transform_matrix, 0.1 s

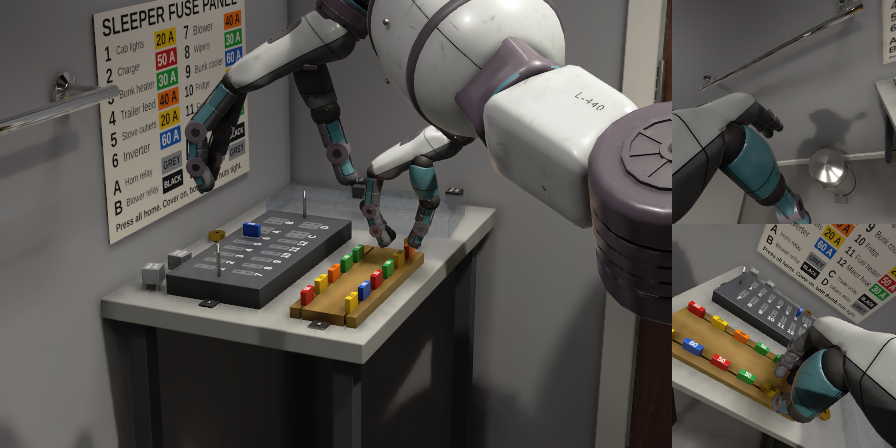R 524 -427 882, 1 0 -100, 92 -40 1, 22, tips 21 37 153, 34 79 155, 9 80 155. L 681 5 1100, 0 0 -100, -100 0 0, 119, tips 21 13 152, 30 -130 154, 6 -130 154. Base. Camera 625 1117 1408, 0 -95 -31, -100 1 -1
right matrix: 0.401 0.916 0.006 0.524 0.916 -0.401 -0.003 -0.427 0.000 0.006 -1.000 0.882; gripper: 0.022; thumb: 0.021 0.037 0.153; index: 0.034 0.079 0.155; middle: 0.009 0.080 0.155
left matrix: 0.000 -1.000 0.000 0.681 -1.000 0.000 0.000 0.005 0.000 0.000 -1.000 1.100; gripper: 0.119; thumb: 0.021 0.013 0.152; index: 0.030 -0.130 0.154; middle: 0.006 -0.130 0.154
base: 0.000 0.000 0.000

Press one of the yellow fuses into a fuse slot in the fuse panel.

right matrix: 0.401 0.916 0.006 0.527 0.916 -0.401 -0.002 -0.420 0.001 0.007 -1.000 0.868; gripper: 0.020; index: 0.034 0.078 0.155; middle: 0.009 0.079 0.155
